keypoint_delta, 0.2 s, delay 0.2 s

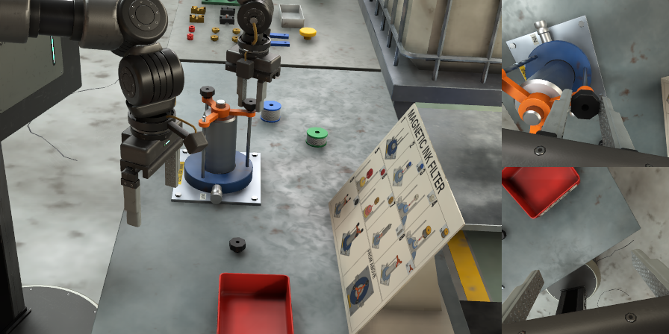R -118 664 962, 0 100 0, -39 0 -92, 110. L 39 747 1467, 0 100 0, 87 0 -50, 34. Base. Camera 947, 3 53 85, 100 -5 0

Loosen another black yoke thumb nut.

R500500500 L500500500472500519528500481 B500500500
